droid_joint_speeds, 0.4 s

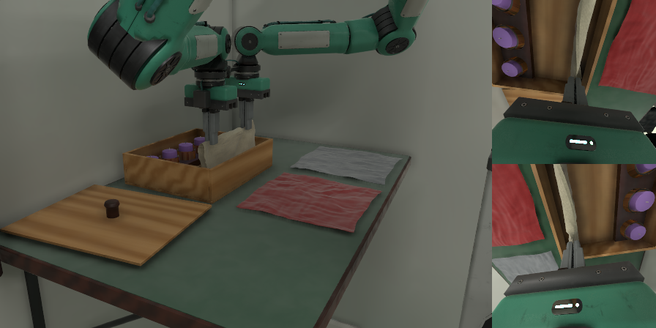R joints 28 38 -51 98 45 -88 -52, 515 -239 125, 0 0 -100, 99 10 0, 2. L joints 42 5 -74 80 42 -90 -17, 498 -74 124, -1 1 -100, -100 -9 1, 2. Torso joints 841. Base. Camera -95 666 371, 53 -79 -31, -83 -56 1

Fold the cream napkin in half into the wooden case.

[0.06, -0.11, -0.03, -0.27, -0.03, 0.10, -0.11, 1.00, 0.02, -0.06, 0.01, -0.27, 0.00, 0.15, -0.15, 1.00, 0.000, 0.000, 0.000, 0.000]
